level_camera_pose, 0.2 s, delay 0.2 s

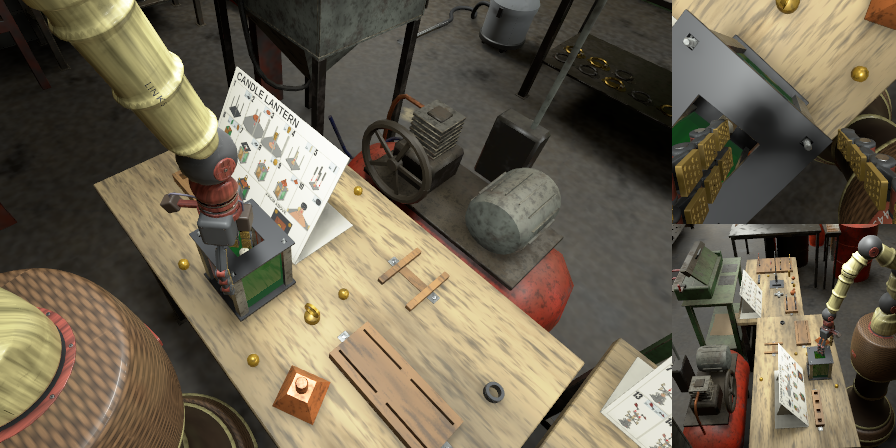R -153 684 423, 0 100 -1, -6 -1 -100, 94. Camera 863, 5 79 61, 100 -6 0
R462671356500600499494499400094

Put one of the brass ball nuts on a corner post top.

R453661361500600499527499404054
